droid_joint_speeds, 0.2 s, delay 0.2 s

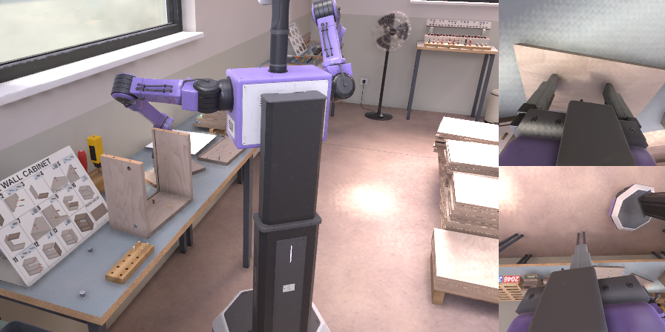R joints 155 -5 -32 97 40 -76 101, 476 -419 1170, 0 -1 -100, -90 44 -1, 0. L joints 105 68 37 107 67 59 -132, 414 371 830, 0 0 -100, 43 -90 0, 89. Torso joints 830. Base. Camera -1383 510 1663, 87 -25 -42, -27 -96 1

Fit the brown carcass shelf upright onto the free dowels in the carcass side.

[0.01, 0.01, -0.01, 0.01, 0.00, 0.01, -0.02, 1.00, 0.02, -0.09, -0.08, 0.37, -0.31, 0.01, 0.17, 0.05, 0.000, 0.000, 0.000, 0.00]
